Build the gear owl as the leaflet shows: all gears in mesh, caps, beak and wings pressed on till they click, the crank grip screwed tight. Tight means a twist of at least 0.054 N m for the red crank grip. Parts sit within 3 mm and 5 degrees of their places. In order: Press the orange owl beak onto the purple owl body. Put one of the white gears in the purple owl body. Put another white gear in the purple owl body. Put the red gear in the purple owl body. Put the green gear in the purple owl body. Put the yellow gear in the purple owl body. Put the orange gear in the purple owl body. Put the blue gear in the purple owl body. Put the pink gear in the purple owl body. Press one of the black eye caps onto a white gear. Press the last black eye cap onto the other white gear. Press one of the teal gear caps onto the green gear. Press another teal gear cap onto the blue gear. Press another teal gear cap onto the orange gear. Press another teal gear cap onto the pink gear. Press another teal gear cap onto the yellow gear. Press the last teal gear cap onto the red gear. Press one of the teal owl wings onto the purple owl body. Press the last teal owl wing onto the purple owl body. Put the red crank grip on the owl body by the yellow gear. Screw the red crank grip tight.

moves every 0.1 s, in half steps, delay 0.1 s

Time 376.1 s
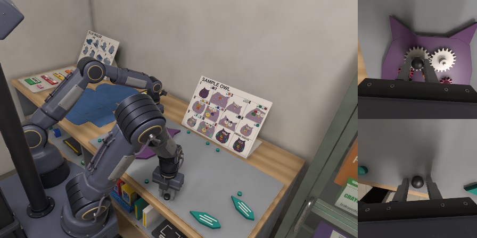C533 R501695410500600500593500462038e483575366 L478686524501600501574500433026e417596483

hold
hold
L498502500
R498496500 L498498500
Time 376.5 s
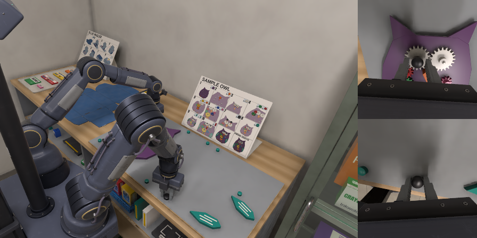C533 R501695410500600500592500462026e483575366 L478686524501600501574500433034e417596483

R498488498 L498484500
R498474500 L494470497500500500495
R497454510 L473466487
R495436524 L450468476
